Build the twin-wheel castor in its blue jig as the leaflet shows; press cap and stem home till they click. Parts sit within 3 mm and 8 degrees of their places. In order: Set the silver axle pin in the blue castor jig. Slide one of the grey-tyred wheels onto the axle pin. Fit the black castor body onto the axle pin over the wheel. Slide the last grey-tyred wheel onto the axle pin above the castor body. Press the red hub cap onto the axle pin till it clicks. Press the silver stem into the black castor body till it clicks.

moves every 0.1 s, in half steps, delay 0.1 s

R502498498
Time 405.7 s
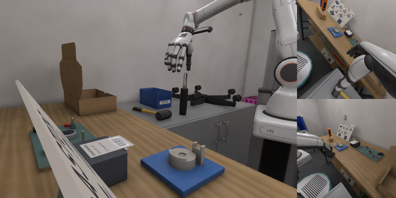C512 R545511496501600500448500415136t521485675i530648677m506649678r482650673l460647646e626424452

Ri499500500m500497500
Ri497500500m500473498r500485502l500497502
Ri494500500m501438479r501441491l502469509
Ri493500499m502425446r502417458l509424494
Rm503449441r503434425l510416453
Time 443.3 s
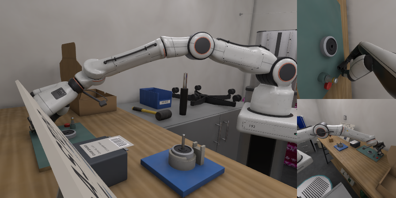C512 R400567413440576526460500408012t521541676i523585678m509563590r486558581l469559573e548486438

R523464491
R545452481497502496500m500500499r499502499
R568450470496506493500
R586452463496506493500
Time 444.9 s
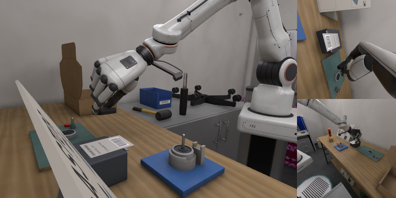C512 R466539385446579528453499411013t522541676i522585678m509564589r485561579l469560572e594430431

R526500495
R527498495
R527496493
R527496493
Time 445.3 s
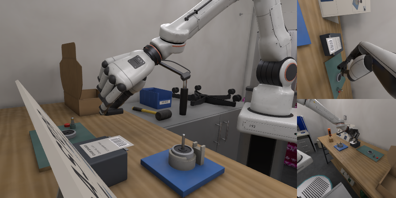C512 R472539384446579528454499411013t522541676i522585678m509564589r485561579l469560572e598428431

R525496491
R536494487500498500500
R559490478500496502500
R576488473501496504500
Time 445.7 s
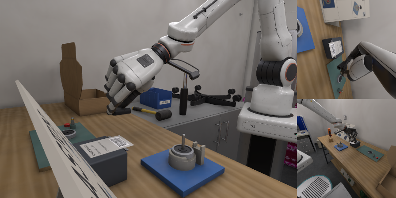C512 R479537381445579527455499411013t522541676i522585678m509564589r485561579l469560572e602427432

R588488468499496504500
R597490466499496504500
R605490463499494504500
R605494463500492502500
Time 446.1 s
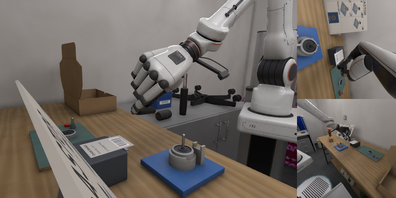C512 R498534373441577525458497409013t522541676i522585678m509564589r485561579l469560572e615422435

R604502461502492502500
R600508462502492502500
R591522466502492500500
R574534473504492497500
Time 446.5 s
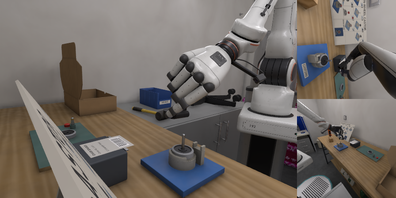C512 R520534365438575522463497407013t522541676i522585678m509564589r485561579l469560572e627420440

R546538483505496497500
R523532491504498497500
R507522496
R502510502
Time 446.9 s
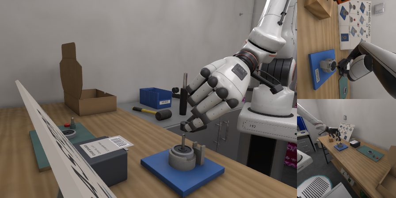C512 R529541361438575522466500406013t522541676i522585678m509564589r485561579l469560572e627420438

R500504502
hold
hold
hold
hold
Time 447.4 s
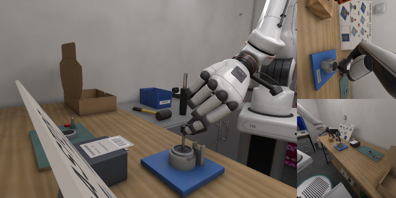C512 R529542361438575522466500406013t522541676i522585678m509564589r485561579l469560572e626420438

hold
R498500502
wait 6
R498500500502500500500
R496502499504498499500
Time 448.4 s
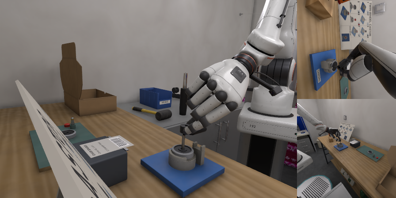C512 R529542362438575522466500406013t522541676i522585678m509564589r485561579l469560572e626420437

R495504497506498499500
R496506499
R498508500502500500500
R500508502
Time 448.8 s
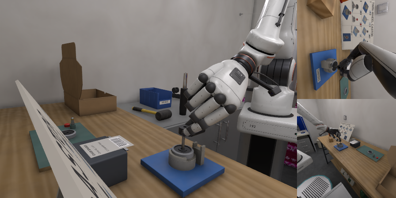C512 R528544361438575524467503406013t522541676i522585678m509564589r485561579l469560572e625421436

R500508500
R502510502
R500510502
R500510502
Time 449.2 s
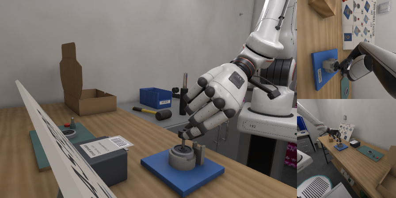C512 R528546361438575524467503406013t522541676i522585678m509564589r485561579l469560572e623421434

R500510500
R500510500
R500510500
R500510502
